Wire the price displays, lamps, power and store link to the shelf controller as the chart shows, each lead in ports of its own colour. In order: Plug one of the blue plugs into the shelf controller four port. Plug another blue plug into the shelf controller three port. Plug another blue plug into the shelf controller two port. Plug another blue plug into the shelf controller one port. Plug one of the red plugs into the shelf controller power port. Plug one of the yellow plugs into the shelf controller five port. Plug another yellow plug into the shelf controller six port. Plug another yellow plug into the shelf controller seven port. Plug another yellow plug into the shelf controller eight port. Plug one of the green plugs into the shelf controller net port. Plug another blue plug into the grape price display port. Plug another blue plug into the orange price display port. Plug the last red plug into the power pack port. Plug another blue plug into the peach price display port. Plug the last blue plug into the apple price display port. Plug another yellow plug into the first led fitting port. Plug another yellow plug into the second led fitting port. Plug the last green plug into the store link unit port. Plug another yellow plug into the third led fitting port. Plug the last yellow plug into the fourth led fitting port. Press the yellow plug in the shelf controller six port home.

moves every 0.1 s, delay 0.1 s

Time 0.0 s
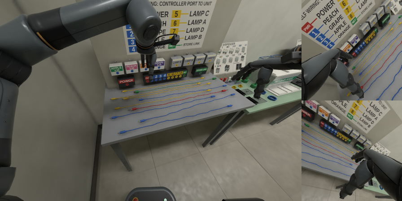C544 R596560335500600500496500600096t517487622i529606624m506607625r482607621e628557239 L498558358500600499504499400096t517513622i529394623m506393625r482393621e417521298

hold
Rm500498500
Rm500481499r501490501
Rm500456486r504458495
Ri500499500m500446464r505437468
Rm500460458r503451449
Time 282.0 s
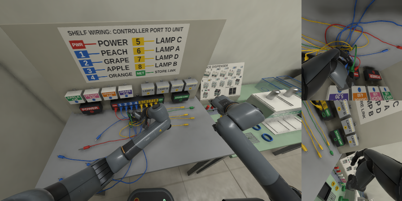C544 R590603339552581528474484595016t517524608i526568609m506544575r487540567e607604233 L464622344405502530491403476004t515469607i525442609m506455563r486457556e449617267

L500500500500501500500 B500500429
B500500431
B500500437
B500500445
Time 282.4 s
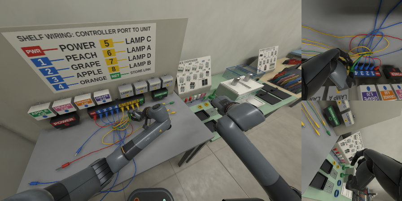C544 R590603339552581528474483595016t517524608i526568609m506544575r487540567e607604232 L464622344405502531491403476004t515469607i525442609m506455563r486457556e449617267

L499500500 B500500456
L498500500 B500500470
R498500501 B500500485
L498500500500499500500
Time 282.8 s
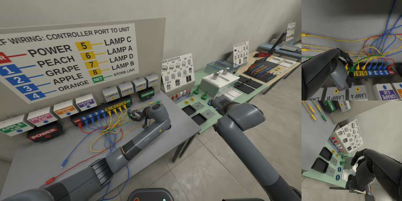C544 R590603339552581528474483595016t517524608i526568609m506544575r487540567e607604230 L464622344405501531491403476004t515469607i525442609m506455563r486457556e450617268

L498500500
hold
R500499500
hold
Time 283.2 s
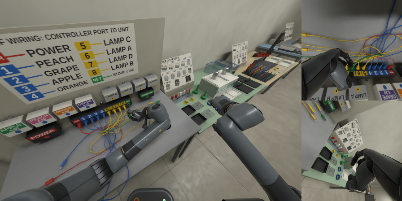C544 R590603339552581528474484595016t517524608i526568609m506544575r487540567e607604230 L464622344405501530491403476004t515469607i525442609m506455563r486457556e450617268

hold
hold
L501506508
L502513518
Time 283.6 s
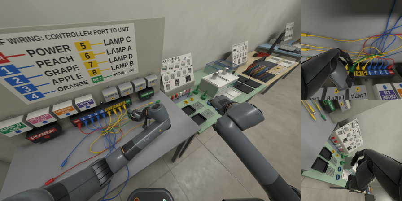C544 R590603339552581528474483595016t517524608i526568609m506544575r487540567e607604230 L464623345405501530491403476004t515469607i525442609m506455563r486457556e450617268

L503521531
L503527541t503489496i499512493r500500501e507482526
L500528542t503487494i499514491e507480528
L496525538500500499500t504485493i499515490e507480525
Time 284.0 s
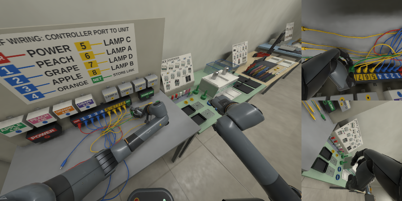C544 R590603339552581528474483595016t517524608i526568609m506544575r487540567e607604230 L465633359404501529492403476004t515469607i525442609m506455563r486457556e453612275

L492521531t504483492i499517488e503482521
L489516525t504481491i498519487
L490511517t504480490i498519486
L494506511
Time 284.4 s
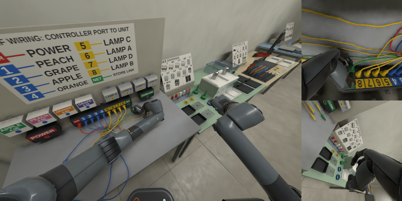C544 R590603339552581528474483595016t517524608i526568609m506544575r487540567e607604230 L461642371404501529492403476004t515469608i525442609m506455563r486457557e456604285

L497503505t505482491i499518487
Lt504486493i499514490m500500499r500499499
L500500500t503490496i499510493
Lt502491497i499510494r500500499
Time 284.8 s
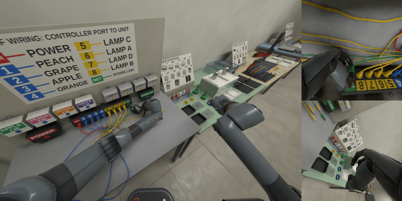C544 R590603339552581528474483595016t517524608i526568609m506544575r487540567e607604230 L460643373404502529491403476004t516469608i525442609m506455563r486457556e457602286

hold
Lm500500501
hold
hold
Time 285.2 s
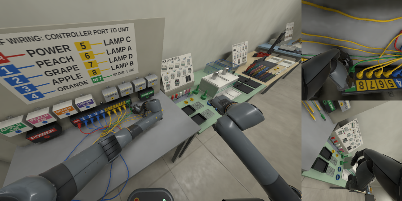C544 R590603339552581528474483595016t517524608i526568609m506544575r487540567e607604230 L460643373404502530491403476004t516469608i525443609m506455563r486457555e457602286

L498500504500499500500
L497501508500498500500
L497501508499498499500t503489495r500500501e503490509
L497500505e499493507
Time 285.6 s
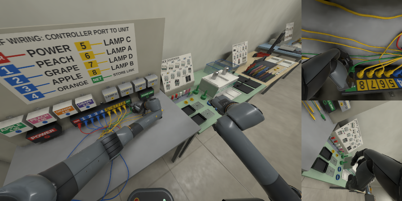C544 R590603339552581528474483595016t517524608i526568609m506544575r487540567e607604230 L459643375404502528491403476004t515469608i525443609m506455563r486457555e458600288

L497500504t503487495i499512493e499496504
L497500505t503489495i499511494
L497500505
L499500504
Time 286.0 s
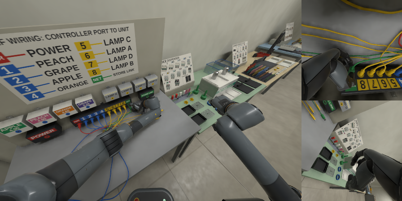C544 R590603339552581528474483595016t517524608i526568609m506544575r487540567e607604230 L457643377404503527491403477004t516469608i525443609m506455563r486457556e458598290

Lt503488495i499512493
Lt503486494i499514492
Lt503484492i499515490
Lt503482491i499517489
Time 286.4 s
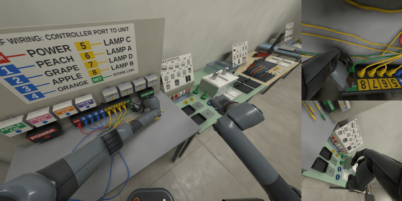C544 R590602339552581528474483595016t517524608i526568609m506544575r487540567e607604231 L457643378404503527490403477004t517469608i525443610m506455563r486457556e458597291

Lt504480490i499519487
Lt504478488i498520485
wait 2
L499499503501501500500
L498499504501502500500
L496499505500503501500
